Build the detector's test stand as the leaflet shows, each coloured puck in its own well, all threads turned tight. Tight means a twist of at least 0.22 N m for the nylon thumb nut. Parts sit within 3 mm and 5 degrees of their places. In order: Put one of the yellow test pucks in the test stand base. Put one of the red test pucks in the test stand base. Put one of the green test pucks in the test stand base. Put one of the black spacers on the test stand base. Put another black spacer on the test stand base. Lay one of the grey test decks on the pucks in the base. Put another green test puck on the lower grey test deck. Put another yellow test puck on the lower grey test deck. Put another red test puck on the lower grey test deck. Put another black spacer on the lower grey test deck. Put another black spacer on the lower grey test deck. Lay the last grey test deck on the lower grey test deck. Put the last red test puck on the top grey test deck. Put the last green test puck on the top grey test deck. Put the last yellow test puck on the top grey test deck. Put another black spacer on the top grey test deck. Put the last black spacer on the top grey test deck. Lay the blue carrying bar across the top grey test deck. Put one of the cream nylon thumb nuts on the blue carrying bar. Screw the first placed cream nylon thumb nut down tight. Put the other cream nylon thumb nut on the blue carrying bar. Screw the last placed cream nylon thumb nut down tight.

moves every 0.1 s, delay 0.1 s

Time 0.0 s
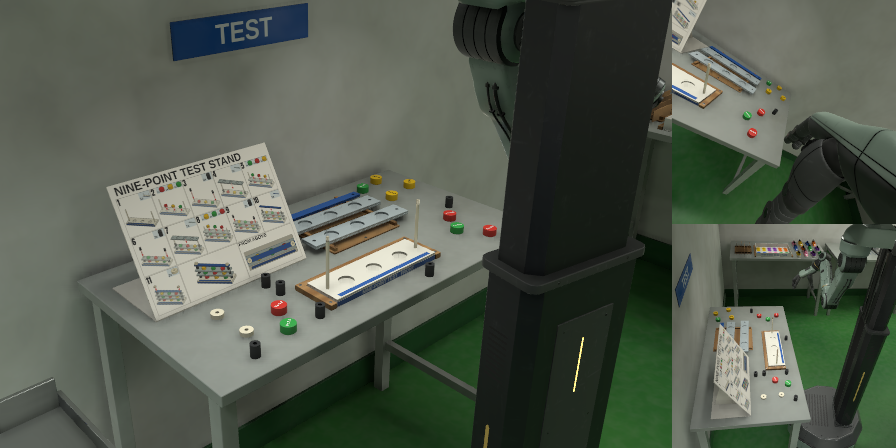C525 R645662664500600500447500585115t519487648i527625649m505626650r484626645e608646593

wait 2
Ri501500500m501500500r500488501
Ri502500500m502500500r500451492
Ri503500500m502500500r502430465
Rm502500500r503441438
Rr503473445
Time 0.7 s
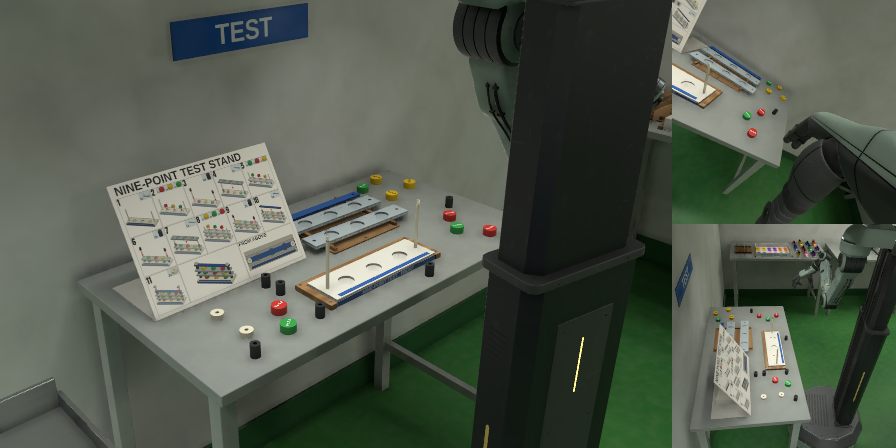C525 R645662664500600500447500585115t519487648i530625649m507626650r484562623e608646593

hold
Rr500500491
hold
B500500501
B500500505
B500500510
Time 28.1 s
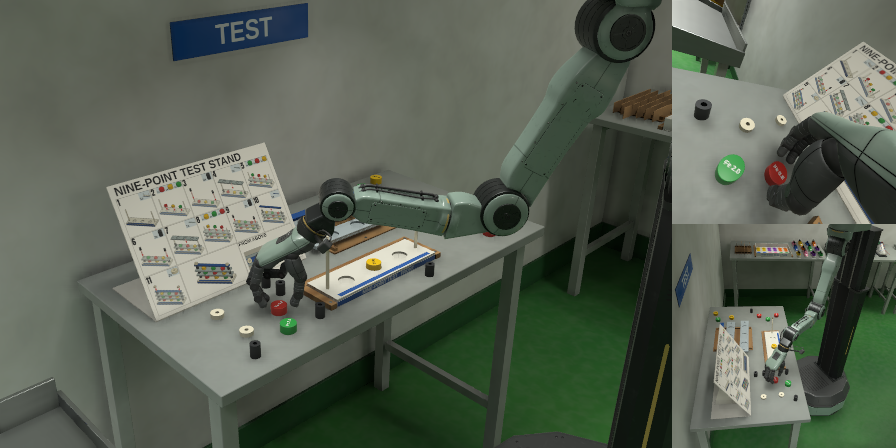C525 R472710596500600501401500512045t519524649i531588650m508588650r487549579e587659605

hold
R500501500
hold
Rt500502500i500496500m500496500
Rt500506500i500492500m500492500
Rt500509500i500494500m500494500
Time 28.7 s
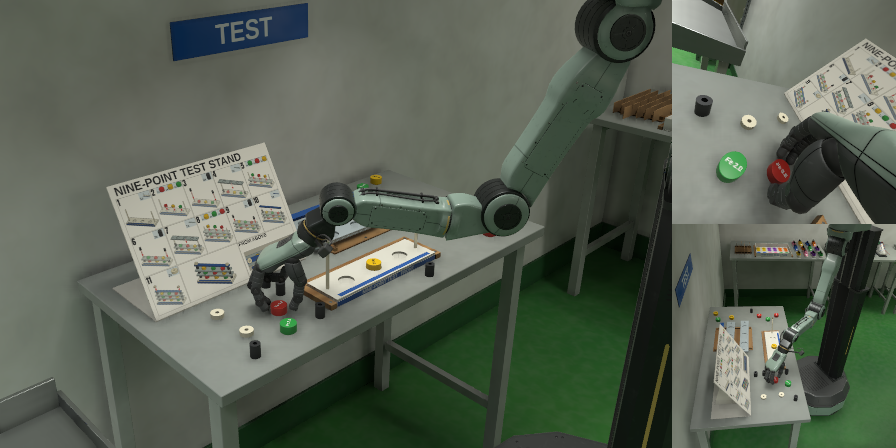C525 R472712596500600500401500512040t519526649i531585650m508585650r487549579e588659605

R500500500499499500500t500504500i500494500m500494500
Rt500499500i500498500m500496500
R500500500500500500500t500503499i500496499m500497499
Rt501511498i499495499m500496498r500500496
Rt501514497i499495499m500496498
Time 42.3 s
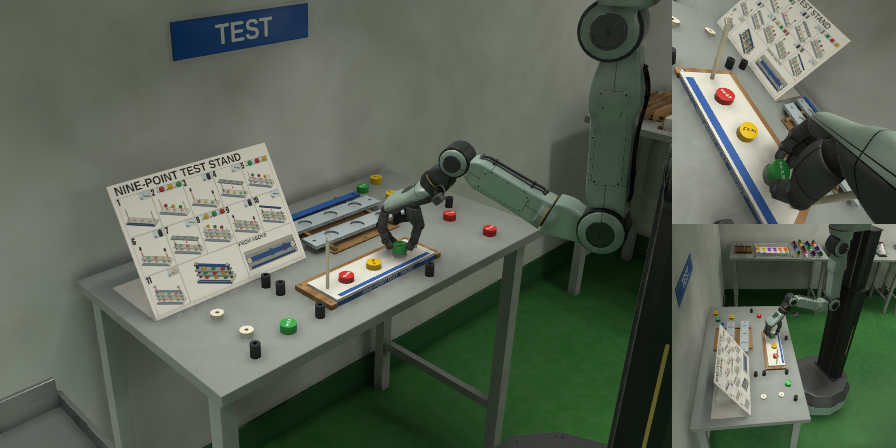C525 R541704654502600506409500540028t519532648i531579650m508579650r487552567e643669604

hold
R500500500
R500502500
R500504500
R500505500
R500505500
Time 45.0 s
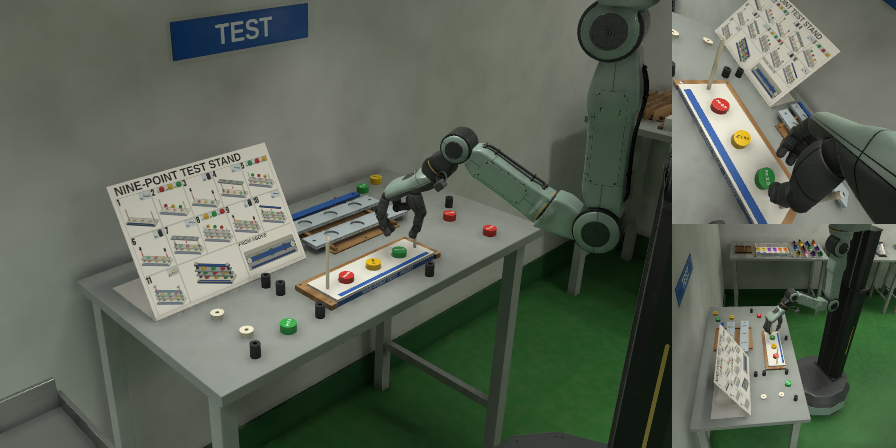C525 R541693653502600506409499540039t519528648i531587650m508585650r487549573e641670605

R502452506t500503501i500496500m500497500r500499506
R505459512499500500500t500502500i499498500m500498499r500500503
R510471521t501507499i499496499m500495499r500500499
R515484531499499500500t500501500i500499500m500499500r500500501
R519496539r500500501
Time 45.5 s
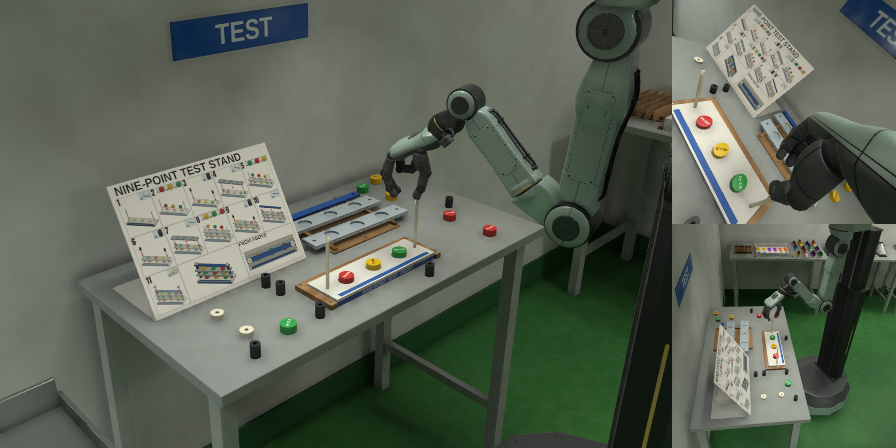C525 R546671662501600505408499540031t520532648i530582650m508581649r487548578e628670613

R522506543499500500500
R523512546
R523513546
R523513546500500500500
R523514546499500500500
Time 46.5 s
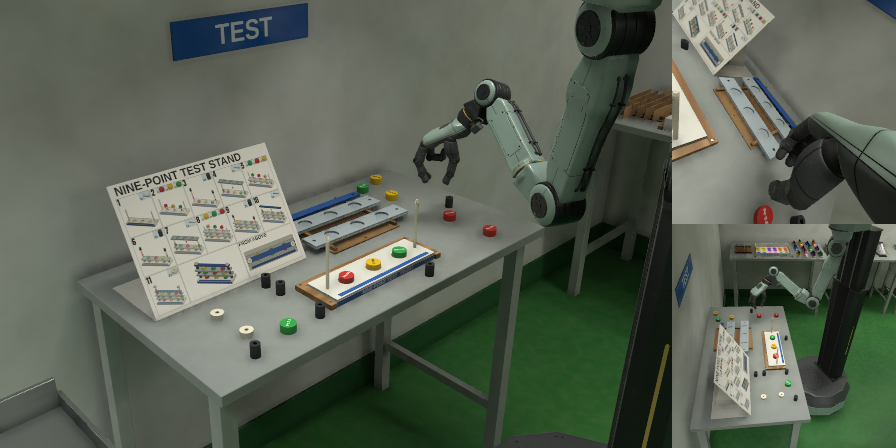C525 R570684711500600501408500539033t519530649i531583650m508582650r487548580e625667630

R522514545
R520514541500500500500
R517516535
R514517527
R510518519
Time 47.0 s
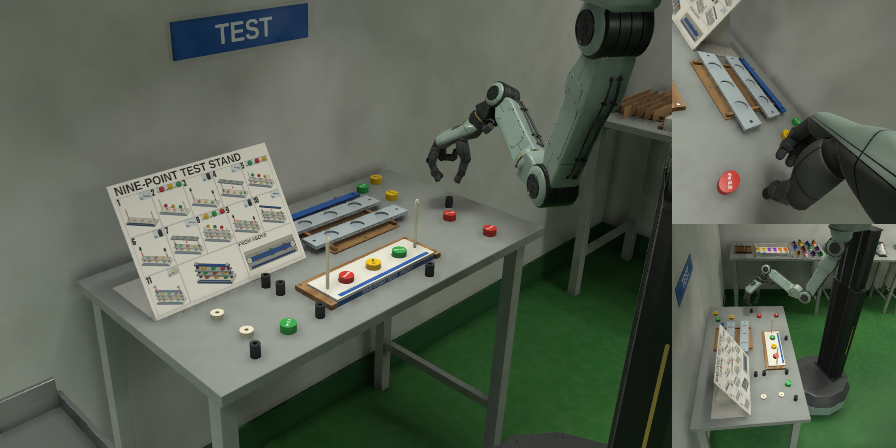C525 R581693733500600499408500539033t519530649i531583650m508582650r487548580e626663645

R505517511
R502514504
R501509501
hold
hold
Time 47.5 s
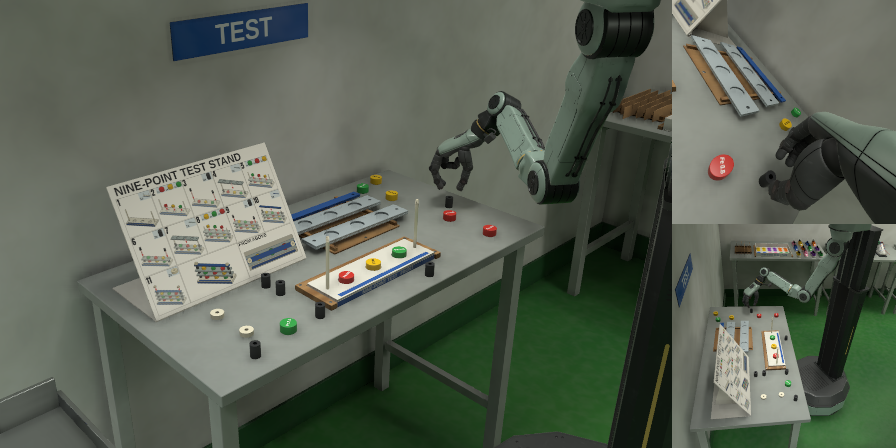C525 R583700737500600500408500539033t519530649i531583650m508582650r487548580e627662648

hold
R499508500
R499516500
R500518499
R500515499t500502500i500498500m500498500
R500512499t500504499
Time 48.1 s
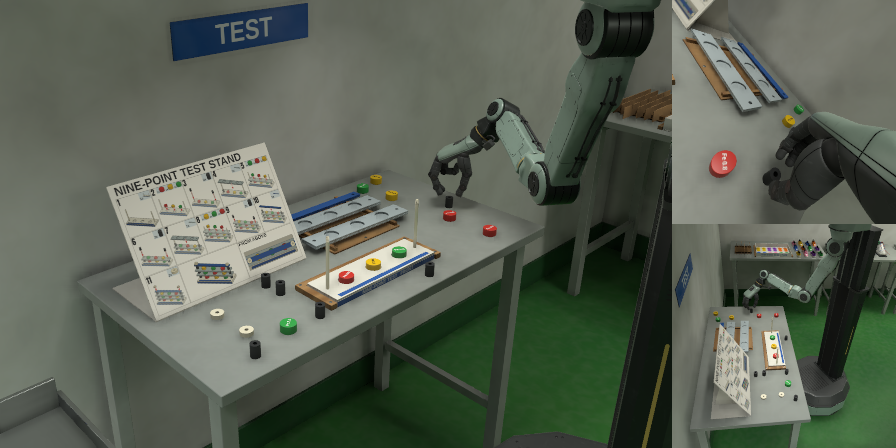C525 R583705737500600500408500539033t519530649i531583650m508582650r487548580e627663647

R500509500t501508498i499496499m500496499r500500497
Rt500501500i500499500m500499500r499500500
R500501500t500498501r500500501
Rt499497501i500500501m500499500
Rt500503500i500496500m500495500
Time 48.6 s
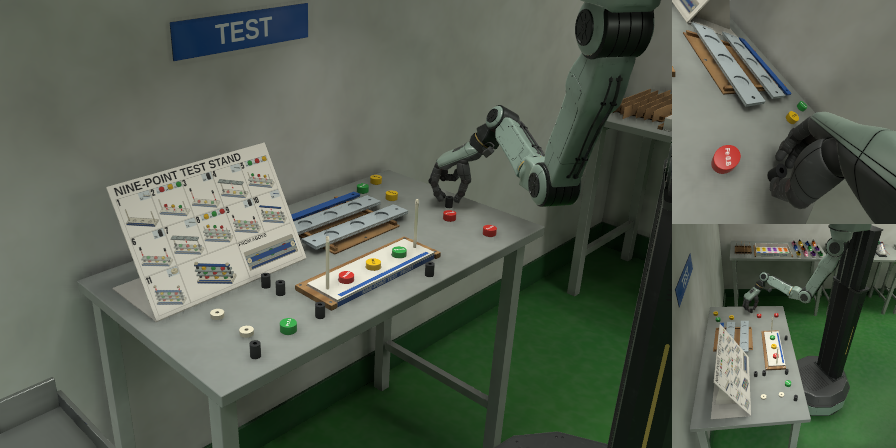C525 R583709737500600500408500539027t520534648i531580650m508580650r486548579e627663646

Rt500507500i500492500m500492500
Rt500510500m500495500
Rt500504500i500494500m500495500
Rt500500499i500498500m501500500
Rt501505498i499496498m500497498r500500498
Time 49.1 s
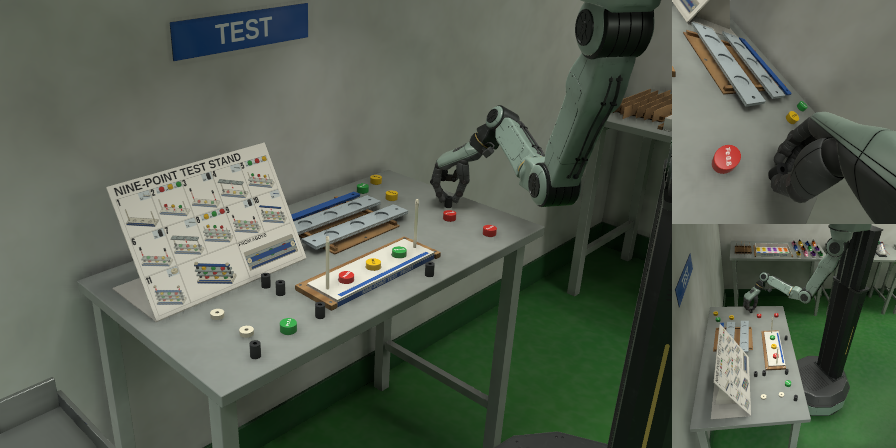C525 R583709737500600500408500539015t519539649i531573651m508573650r487548580e627663646

Rt501512496i499494497m500495497r500500496
Rt502515495i499493497m499494497
Rt501514496m500495498r500500496
Rr500500497
Rt501512497r500500497
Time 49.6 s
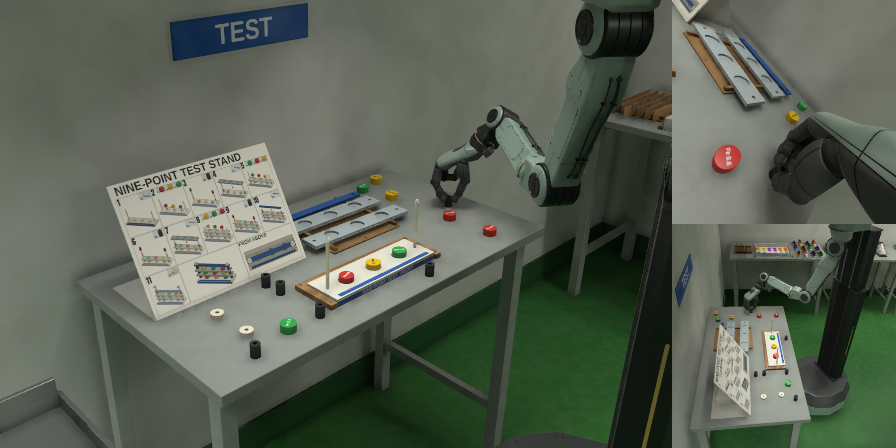C525 R583709737500600500408500539011t520541648i531572649m508571649r487548576e627663646

Rr500501497
R500498500r500501497
R499490498
R498480494500499500500t500512496r500501497
R494474484
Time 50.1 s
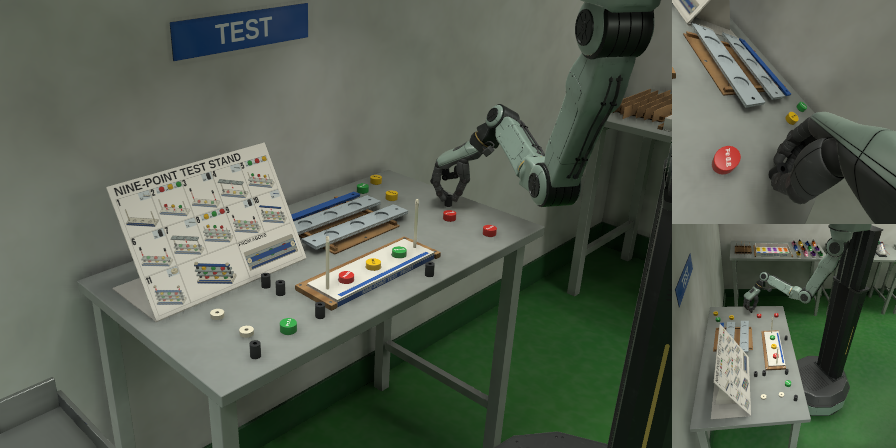C525 R583706737500600500408500539011t520541648i531572649m508571649r487550571e627663646

R489471475
R485472466500499500500r500501498
R483474461499498500500
R482477459
R482478458499499500500
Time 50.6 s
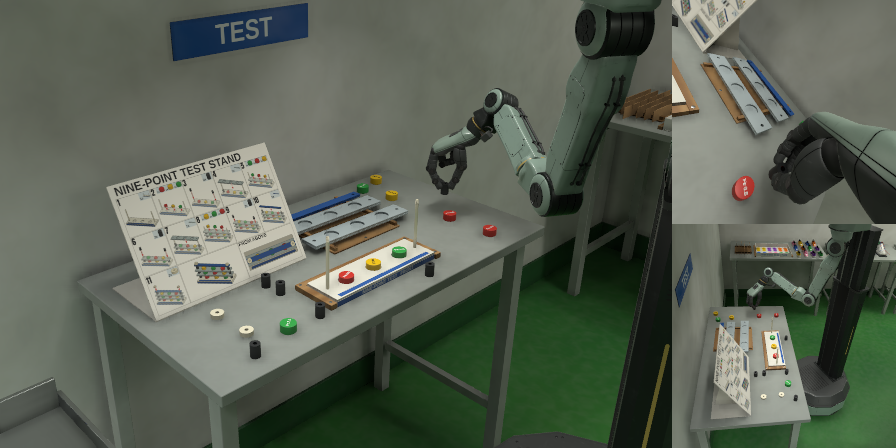C525 R577693722500600501407500537011t520541648i531572649m508571649r487551567e626666637

R482478457499498500500
R482478458499498500500
R481479458
R481478458499498500500
R482478458
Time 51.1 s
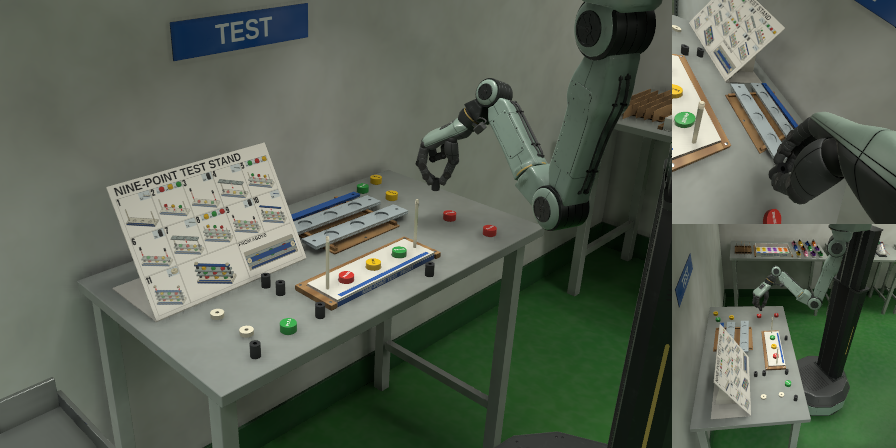C525 R567680699500600501406500535011t520541648i531572649m508571649r487551567e626668626

R482478458
R482480459499498500500
R483481461
R484484464499499501500
R486490469499499501500
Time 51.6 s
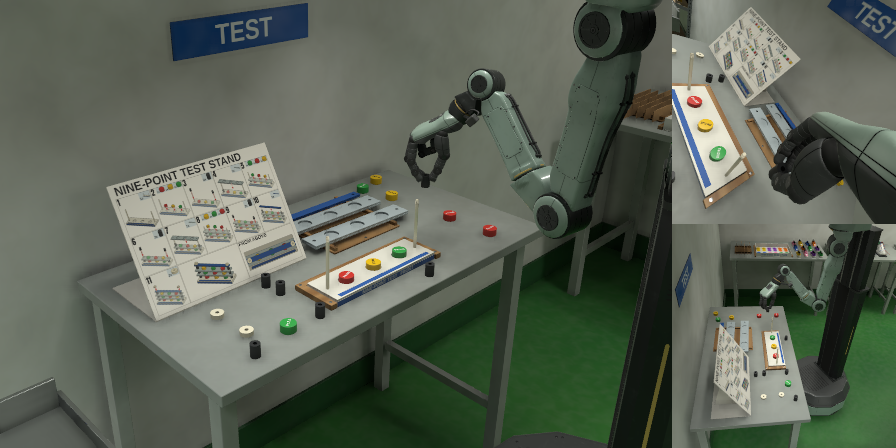C525 R557669676500600501405500532011t520541648i531572649m508571649r487551567e625669620

R489498475
R493505481
R496509490
R498510496
hold
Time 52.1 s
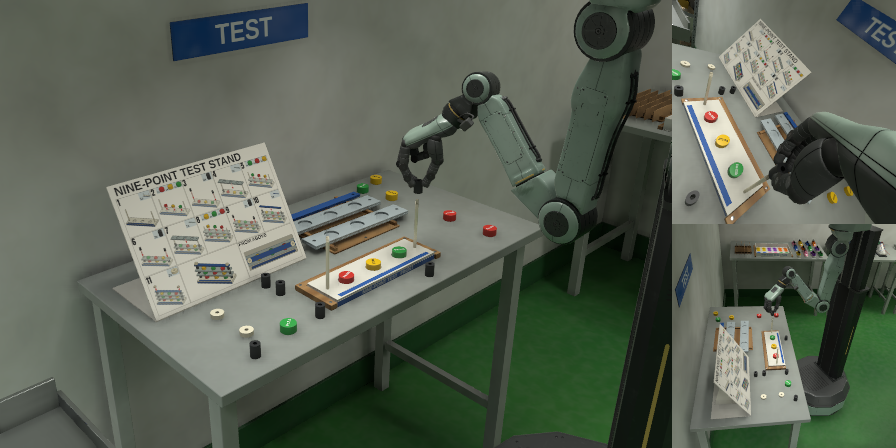C525 R552668664500600500405500531011t520541648i531572649m508571649r487551567e627670615

hold
hold
R500501500
R501503500
R501505500500500501500
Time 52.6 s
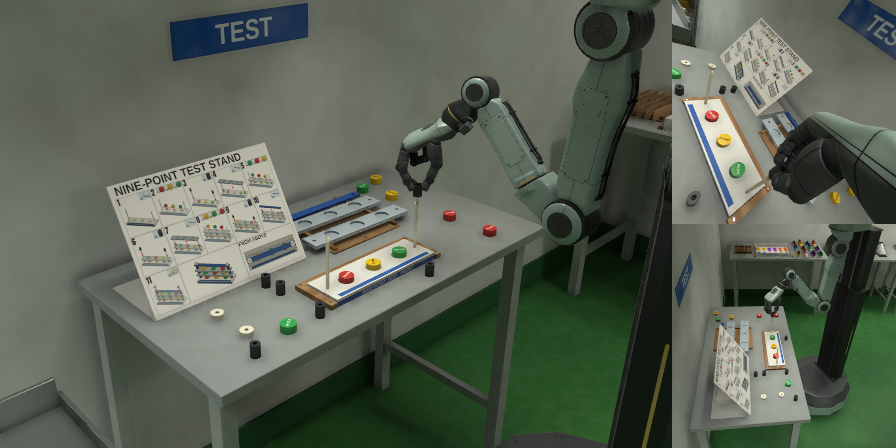C525 R552670663500600500405500531011t520541648i531572649m508571649r487551567e629670614

R500505500
R500505500
R500504500
R500504500
R500503500
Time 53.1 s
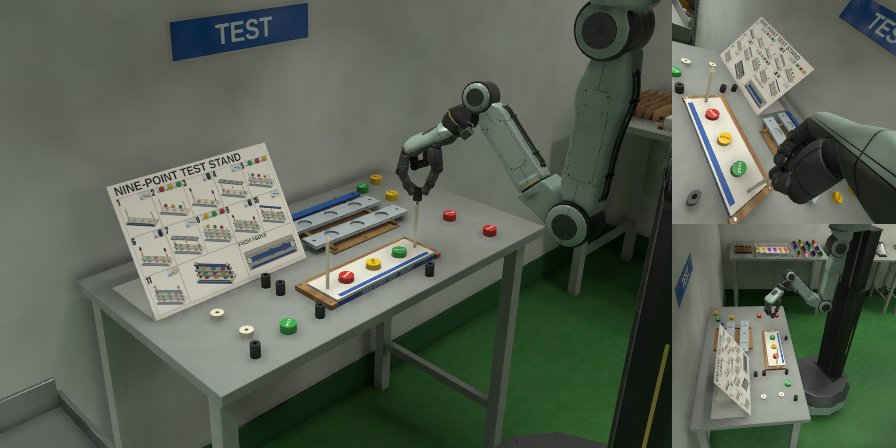C525 R552673663499600500405499531011t520541648i531572649m508571649r487551567e630670612

hold
hold
R500512500
R500524500
R500534500
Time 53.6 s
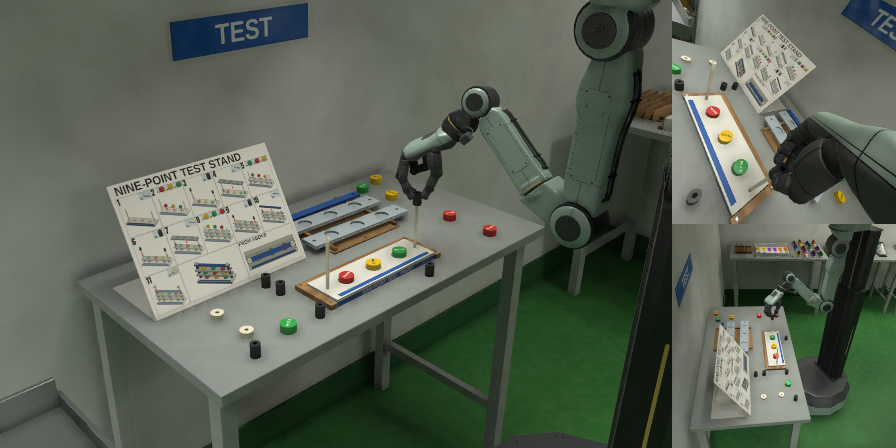C525 R552677663499600500405499531011t520541648i531572649m508571649r487551567e632670610

R501541500
R501541500
R500537500
R500531500
R500524500
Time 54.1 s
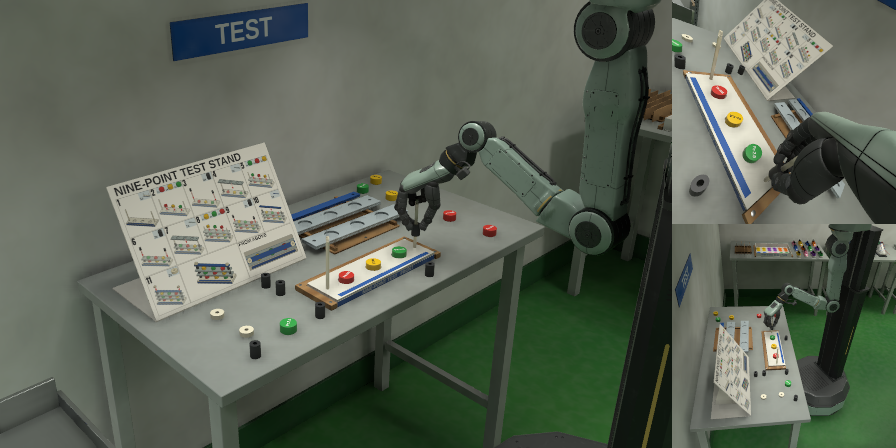C525 R552699663499600500405499531011t520541648i531572649m508571649r487551567e641669602

R500517500
R500511500
R500506500
hold
hold
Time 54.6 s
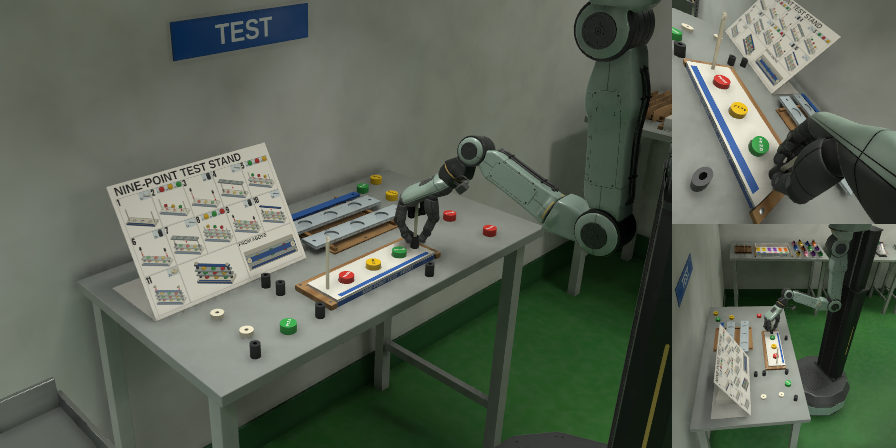C525 R552704664499600500405499531011t520541648i531572649m508571649r487551567e642669600

hold
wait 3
Rt499506498i499497499m500497499
Rt500501500i500499500m500499500
Rt500499500i500501500m500501500
hold
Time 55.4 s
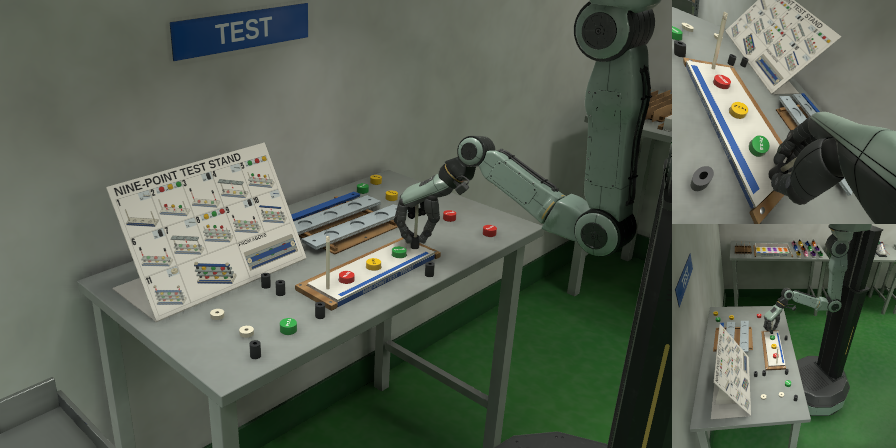C525 R552705664499600500405499531013t520540648i531572650m508572649r487551567e642669600

Rt500499500i500501500m500501500
Ri500502500m500502500
Rt500498500i500503500m500503500
hold
Ri500501500r500500501
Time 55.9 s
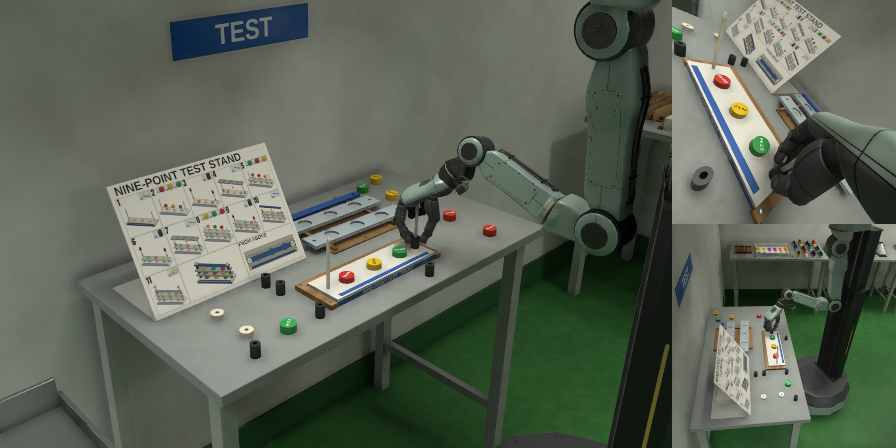C525 R552705664499600500405499531017t520538648i531575650m508574649r487551567e642669600

Rt500499500i500501500m500501500r500498506
R500494500t500496500i500504500m500504500
R500483500t500494500i499505500m500505500r500499506
R500469500r500499507
R500458500
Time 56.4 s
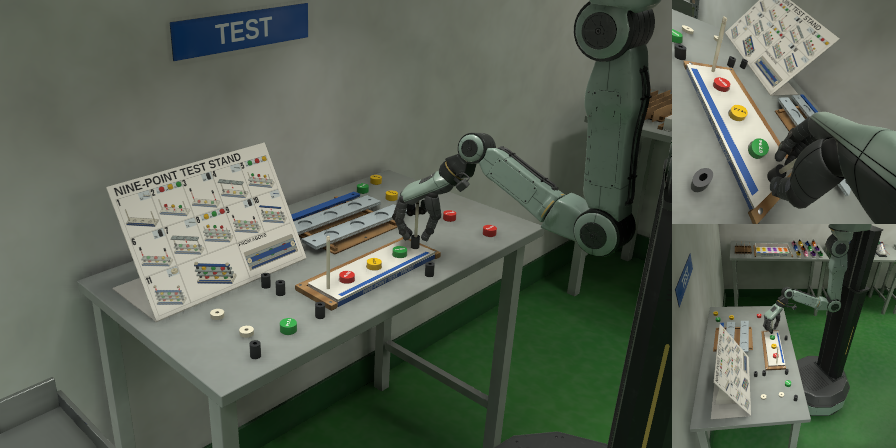C525 R552701663499600500405499531026t520534648i531579650m508579649r487549573e642669601

R499451501500496500500
R499448500500488500500r500500502
R498451499499485500500t500499501i500501501m500501501r500500501
R494461498499487499500
R486476493500488499500i500501500
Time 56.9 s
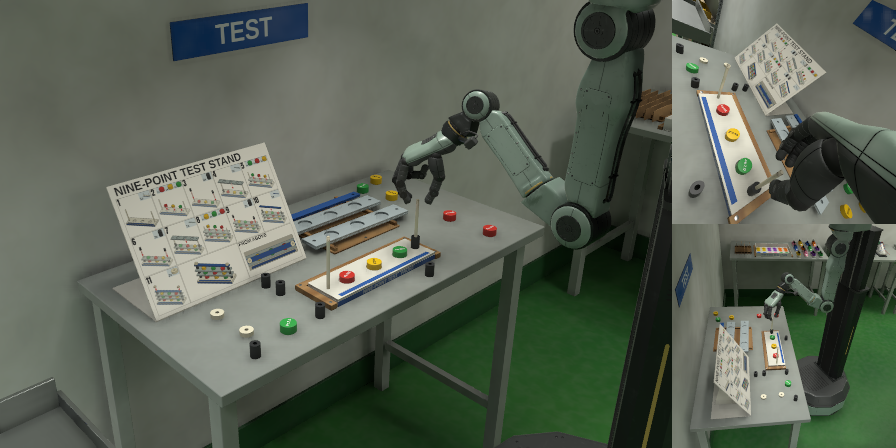C525 R551676663498600500402498518031t520531648i530581650m508581649r487548580e631670612

R475492485500487500500
R466505479499486500500
R459513476499484499500
R455516475500483500500
R455516474500483501500
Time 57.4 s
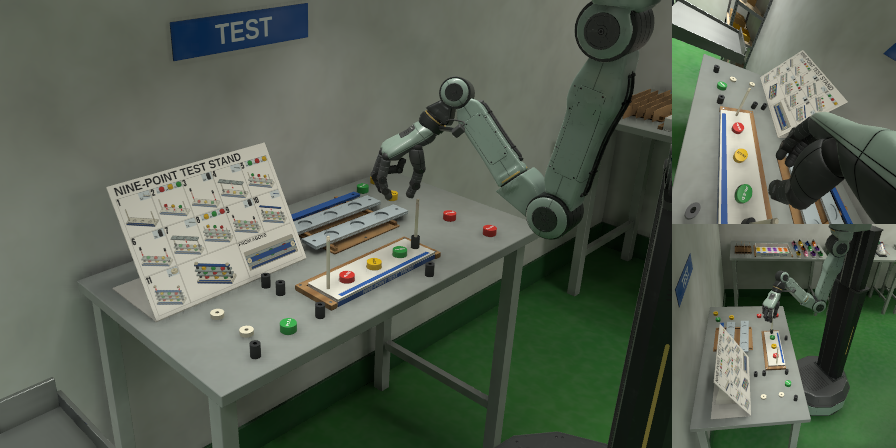C525 R534673653500600500401500488033t520530649i530582650m508582650r487548580e617668621

R455516473500482501500
R455516473500482501500
R455516474499482501500
R455516474499483501500
R455516474500483501500
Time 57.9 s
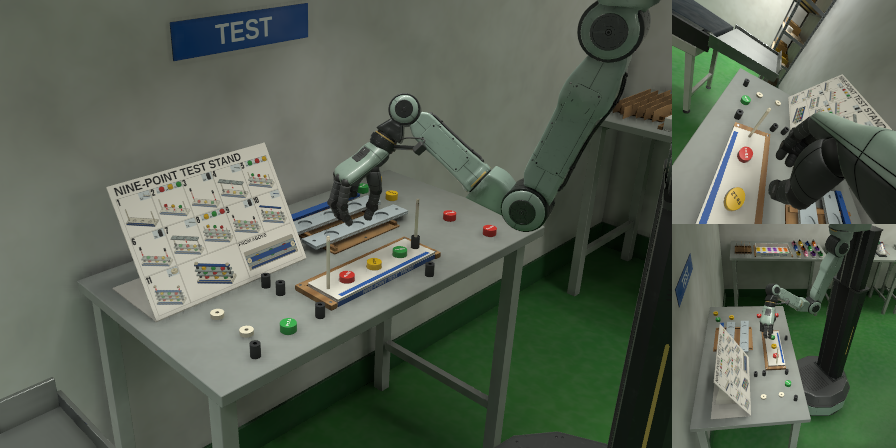C525 R512681640500600500409500458033t520530649i530582650m508582650r487548580e605665623

R455516474500482501500
R455515474500483501500
R456515475499484501500
R460515477499484501500
R464513479500486502500
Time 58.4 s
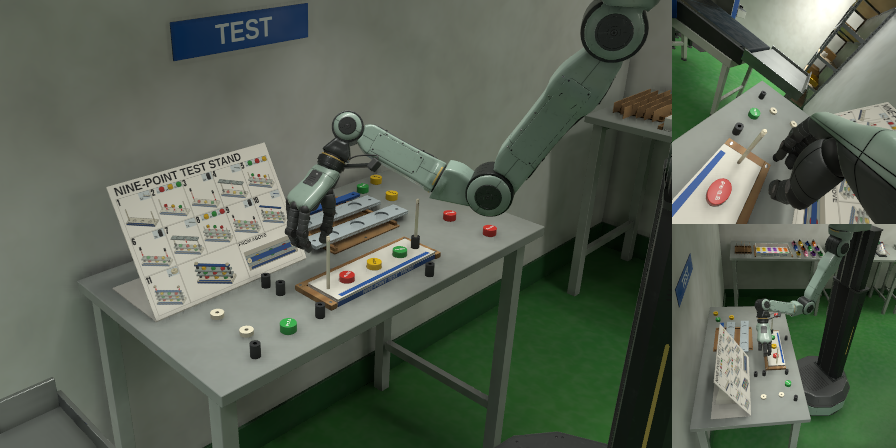C525 R488690625501600500427501431033t520530649i530582650m508582650r487548580e584656625

R469512481500488502500
R475513486500491501500
R482513491500495501500
R491512495
R497509498
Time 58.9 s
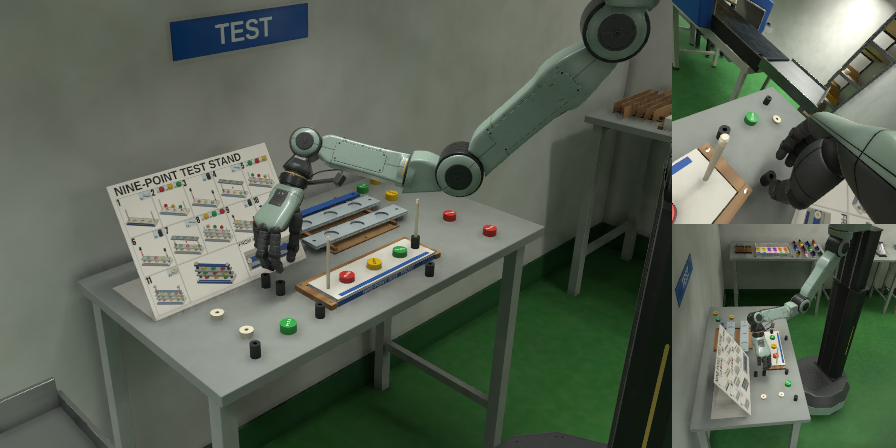C525 R472698616501600500443501418033t520530649i530582650m508582650r487548580e568645624

R499504500
hold
hold
hold
R500508500
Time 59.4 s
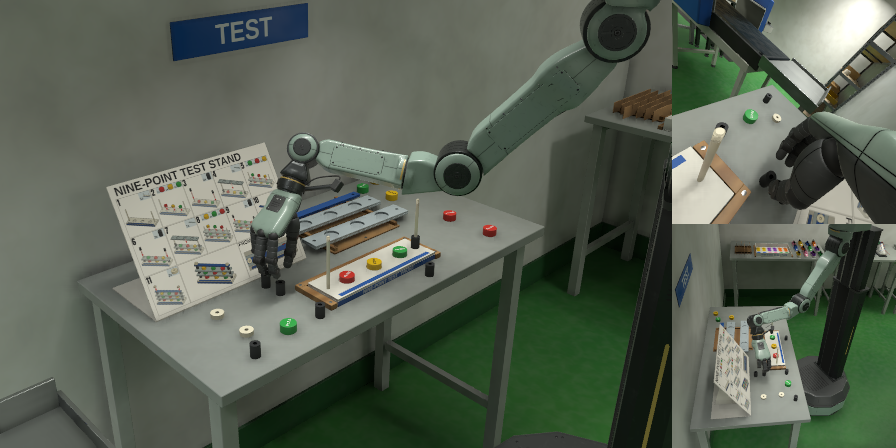C525 R471700615500600500443500418033t520530649i530582650m508582650r487548580e568645624

R500516501
R500518501
R500516501t500502500i500498500m500498500
R501512500
R501508500
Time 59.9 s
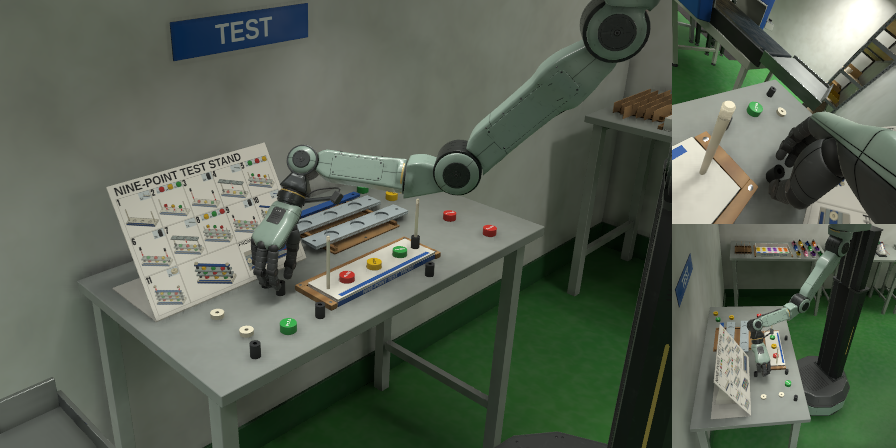C525 R471708616500600500443500418031t520531649i530581650m508581650r487548580e568645624

R500505500
hold
hold
Rt500502500i500499500m500498500
Rt500506500i500495500m500494500
Rt500509500i500492500m500491500
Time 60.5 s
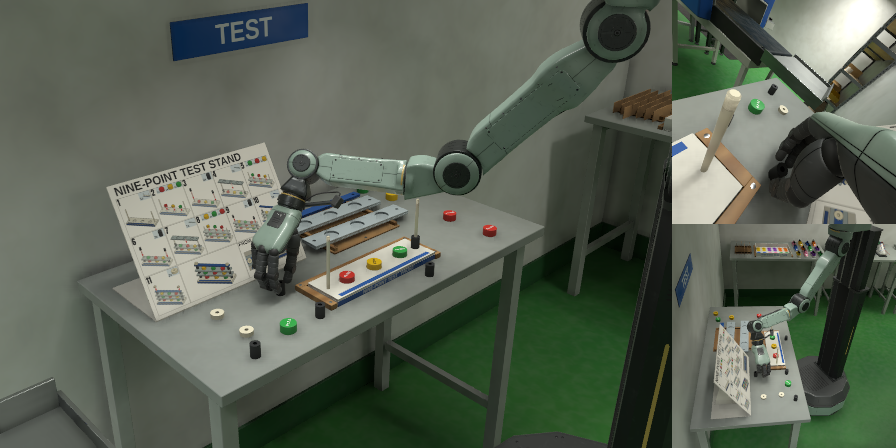C525 R471710616500600500443500418027t520533649i530580650m508579650r487548580e568645624

Rt500506500i500490500m500494500
Rt500505500i500495500m500494500
Rt500504499i500499500m500498499
Rt500510497i499498499m500496498r500500498
Rt501516495i499495498m499494497r500500496
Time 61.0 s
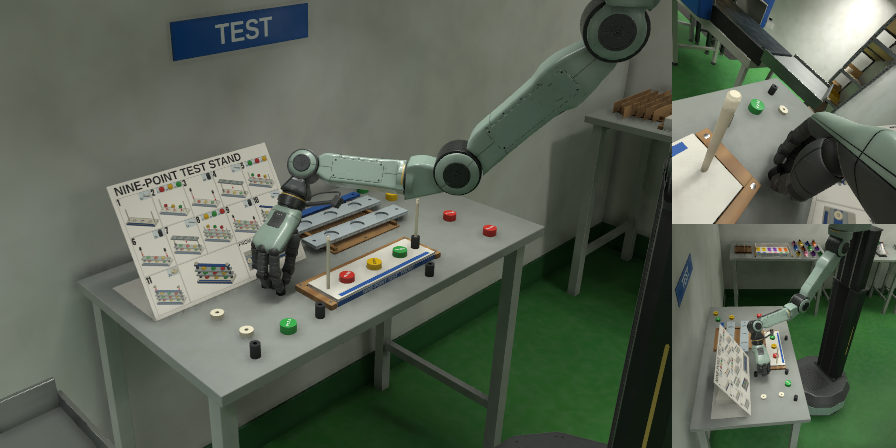C525 R471709616500600500443500418014t520539649i531573651m508572650r487548580e568645624

Rt500511497i499495498m500495498
Rm500495497r500500496
Rt500509497r500500497
Rr500500497
Rr500501497
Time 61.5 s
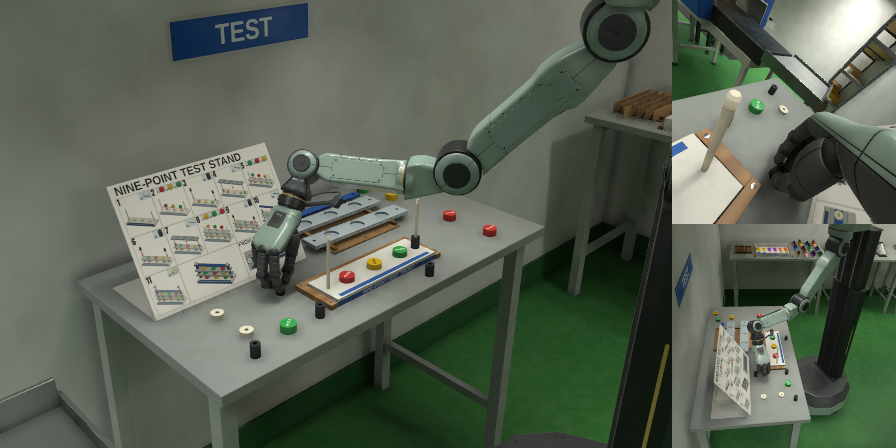C525 R471710616500600500443500418012t520541649i531573650m508572649r487548574e568645624

R500498500
R501489500r500501497
R501479500500501500500
R503472500500506500500r500501497
R505470499500511500500
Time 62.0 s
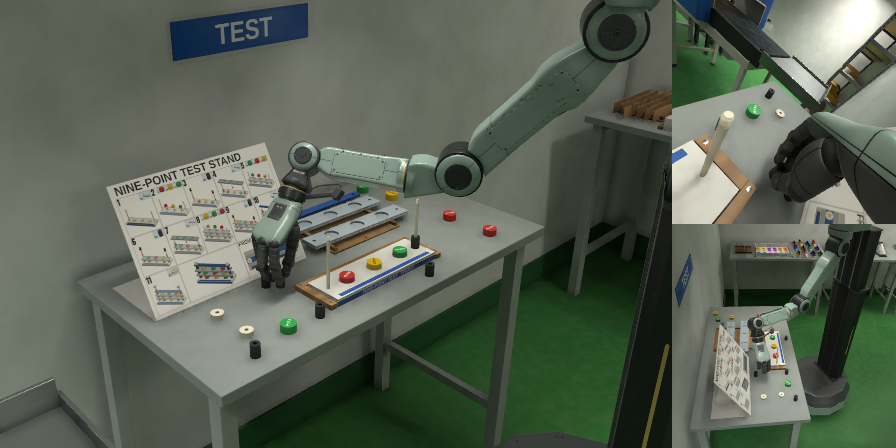C525 R472701616500600500440500420012t520541649i531573650m508572649r487550569e570647624

R507472498500514500500t500510497r500502498
R509474499500517500500t500512496i499494498m500494498
R511476499500518499500t500513496
R512476499500518499500t500514496i499493498m499493498
R514477498500517500500m499493497
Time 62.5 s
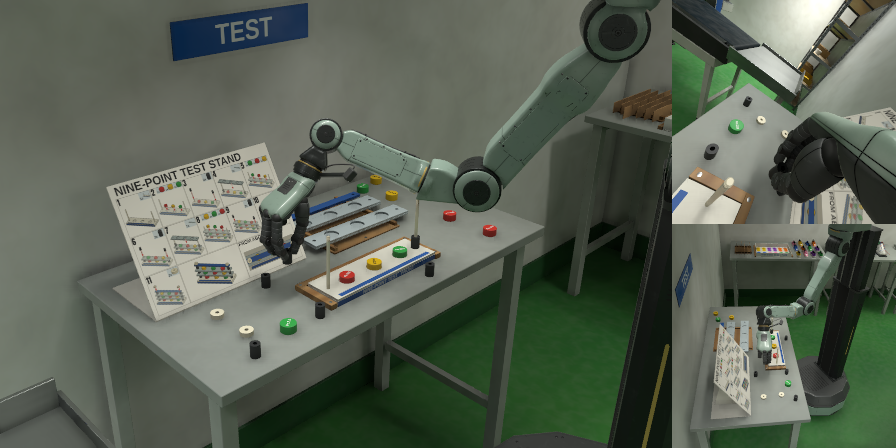C525 R476688615500600500420500440012t520541648i531572650m508572650r487552567e578653621

R516478498500517500500
R517478498500517500500
R517479498500517499500
R518480497500517499500
R518481497500517499500
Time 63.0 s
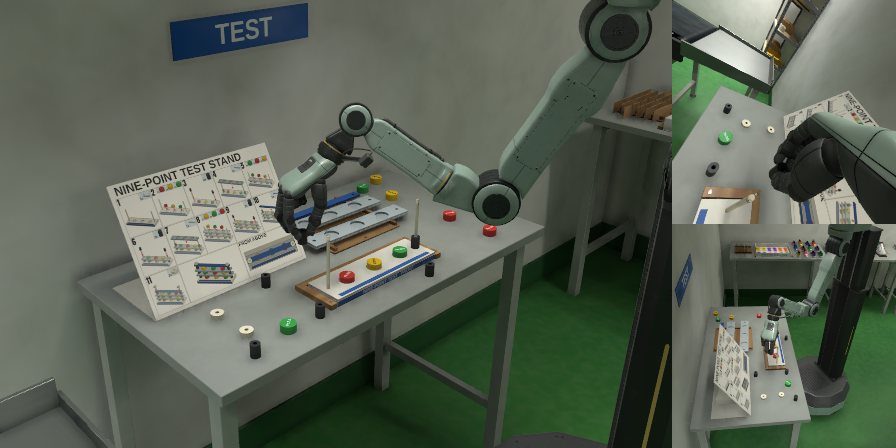C525 R486676614499600500405499470011t520542648i531572650m508571650r487552567e587659617

R519481498500517499500
R520483498500517500500
R519490498500513500500
R516497497500508499500
R509504499
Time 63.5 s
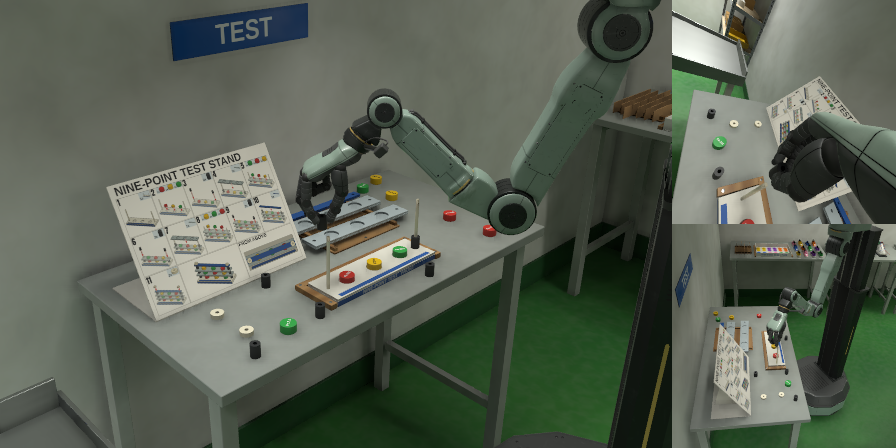C525 R497667613499600499400499500011t520542648i531572650m508571650r487552567e596663612

R504509500
R501507500
hold
hold
R500500500
R501501500
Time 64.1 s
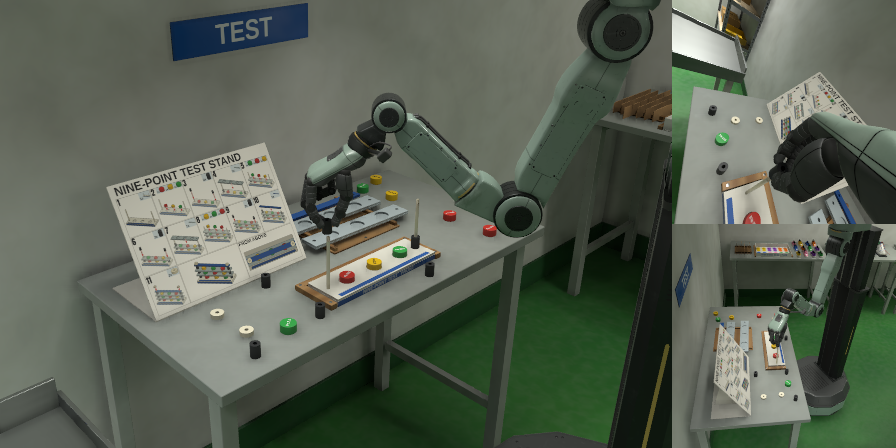C525 R498670613500600500400500501011t520542648i531572650m508571650r487552567e598663612

R503503500500500501500
R502504500
R501504501
R500504500
R500504500
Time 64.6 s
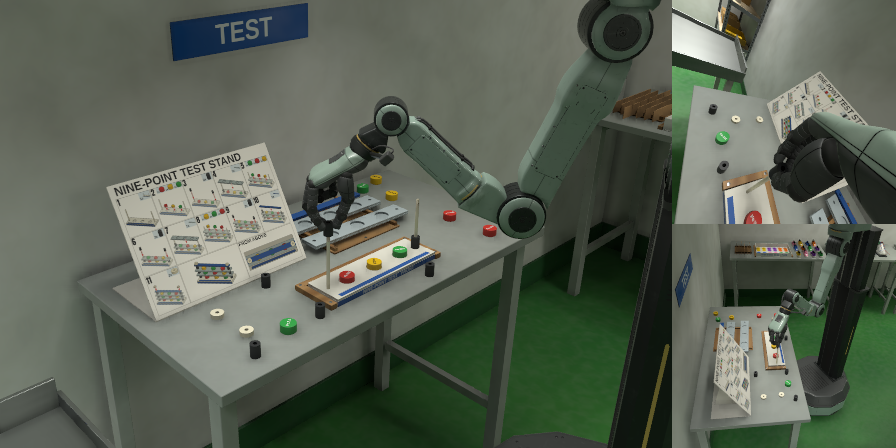C525 R499672613499600500400499501011t520542648i531572650m508571650r487552567e599664612

R500504500
R500504500t499513495i498493497
hold
hold
hold
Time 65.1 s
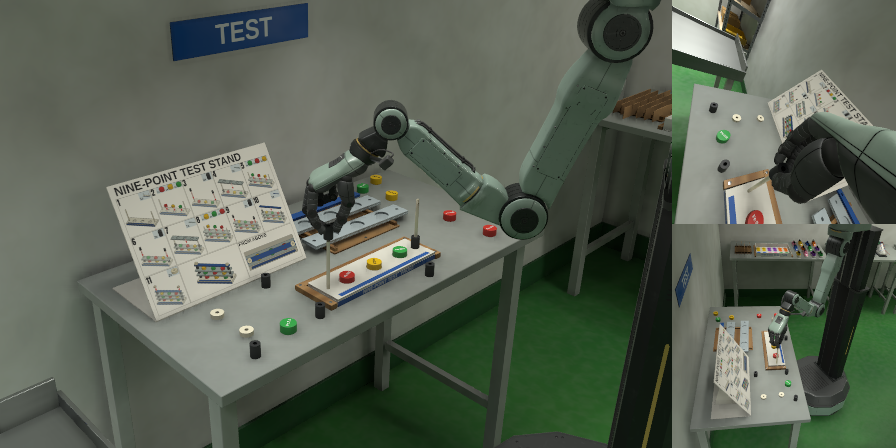C525 R499673613499600500400499501011t520541648i530572649m508571650r487552567e601665612

hold
R500511500
R501524500
R501535500
R500541500500500501500
R500542500
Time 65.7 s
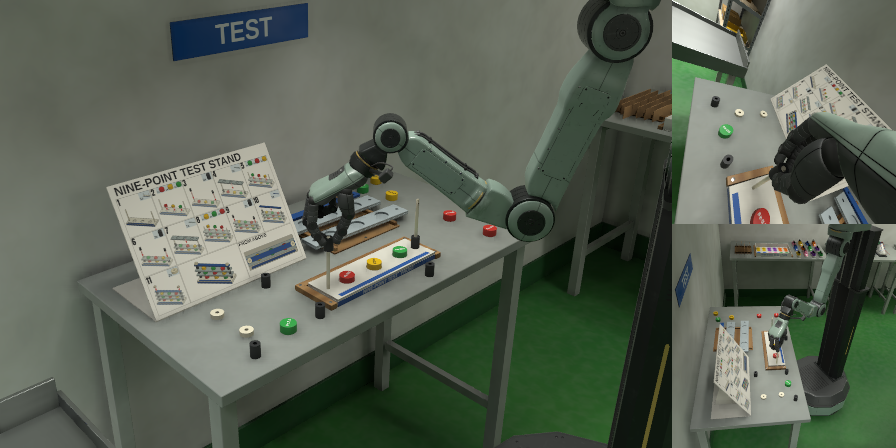C525 R499683613499600500400499500011t520541648i530572649m508571649r487552567e605666612

R500537500
R501531500
R501525500
R500518500
R500511500
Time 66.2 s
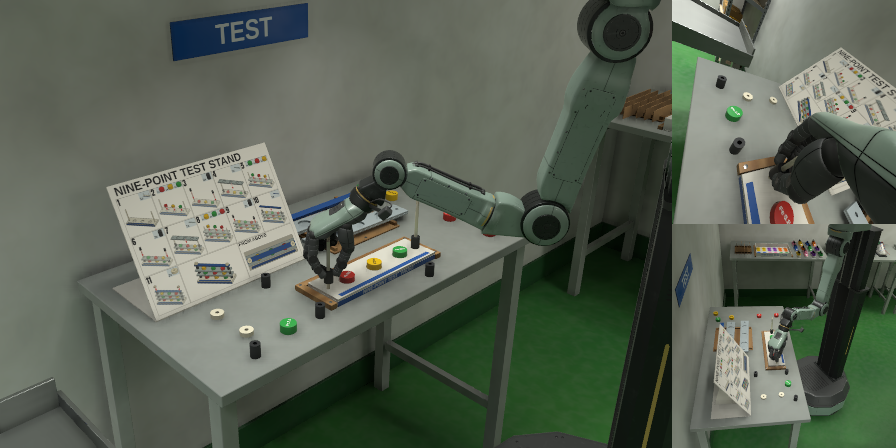C525 R499702613499600500400499500011t520541648i530572649m508571649r487552567e612668611

R500505500
hold
hold
Rt500507498i500497499m500497499
Rt501500500i500499500m500499500
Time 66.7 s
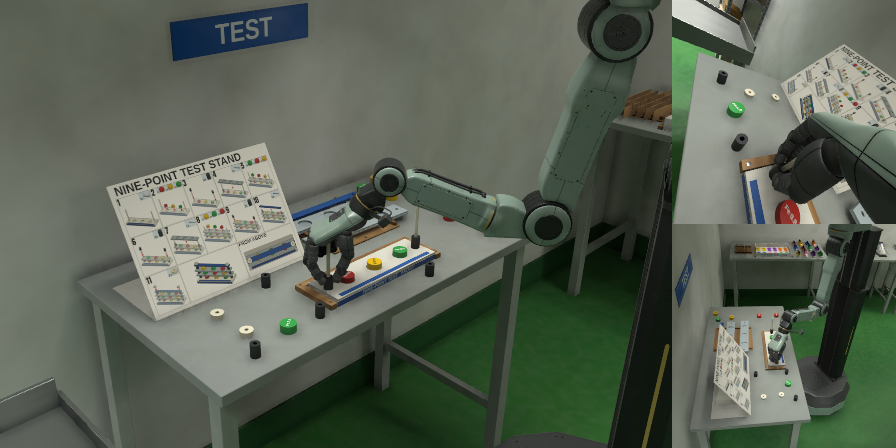C525 R499705613498600500400498500011t520541648i530572649m508571649r487552567e613668611

Rt500499500i500501500m500501500
hold
Rt499500500i500501500m500501500
Rt500499500i500501500m500501500
Rt500498500i500503500m500503500
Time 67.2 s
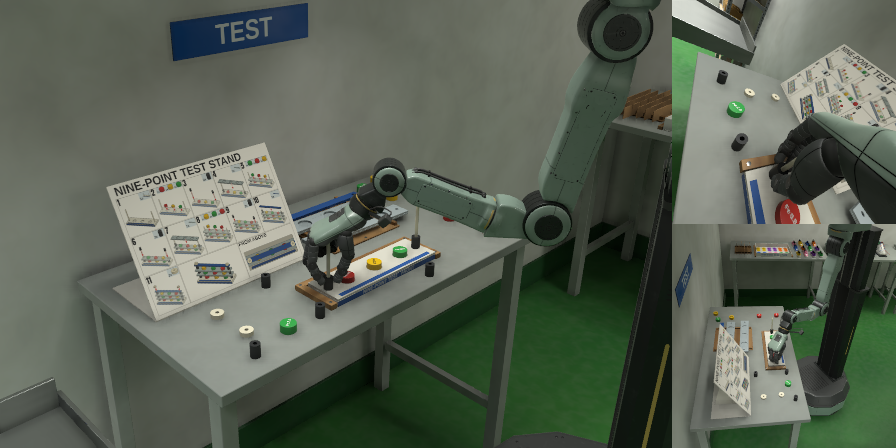C525 R499705613498600500400498500015t520539648i530574649m508573650r487552567e613668611

Rt500498500i499503500
Ri500502500
Rt500499500m500502500r500498505
R500495500t500496500i501503500m500504500r500498506
R500485500t500494500i500504500m500505500r500499506
